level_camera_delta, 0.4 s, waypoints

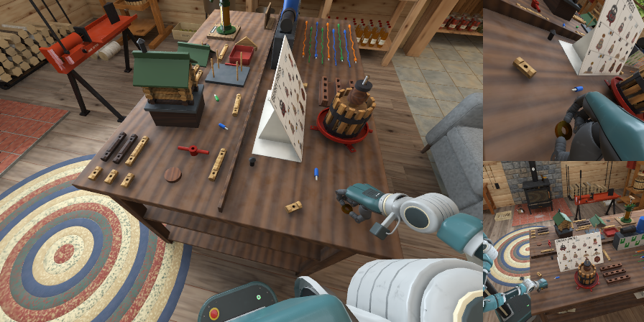R 322 597 240, 0 100 0, -47 0 88, 13, tips 17 27 106, 17 66 108, 6 45 64, -10 42 57, -22 41 52. Base. Camera 631, 0 81 58, 100 0 0

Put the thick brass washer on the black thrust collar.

R512420551500506500487t500501498i501496498m500500500r500499500l501499501 B500500500
